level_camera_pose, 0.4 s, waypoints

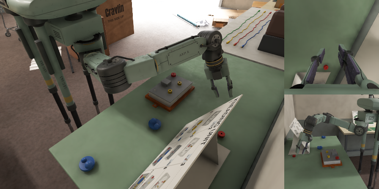R 331 509 582, 41 90 -14, 86 -43 -26, 41. Base. Camera 622, -2 66 75, 100 3 0
R583627395541590486586457474041 B500500500

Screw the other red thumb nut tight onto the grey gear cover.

R581630377509592462585473455041
